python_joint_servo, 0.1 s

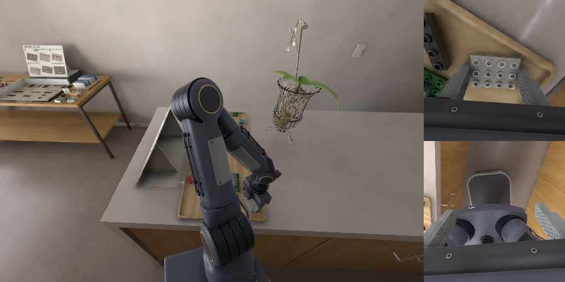R joints -41 18 1 59 -17 115 36, 368 -78 446, 0 0 -100, 0 -100 0, 110. L joints -76 -17 -105 140 -58 40 26, 230 344 19, 0 0 -100, 16 -99 0, 63. Torso joints 580. Base. Head 76 44. Camera -9 81 678, 17 70 -70, 97 -24 0
right.servo_j([-0.715, 0.319, 0.016, 1.034, -0.291, 2.012, 0.635])
right.gripper.move(0.110)
left.servo_j([-1.334, -0.292, -1.841, 2.447, -1.020, 0.693, 0.454])
left.gripper.move(0.063)
torso.move(0.580)
base.move(0.000, 0.000, 0.000)
head.move(1.326, 0.769)

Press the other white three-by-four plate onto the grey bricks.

left.servo_j([-1.333, -0.293, -1.840, 2.445, -1.018, 0.695, 0.452])
left.gripper.move(0.053)
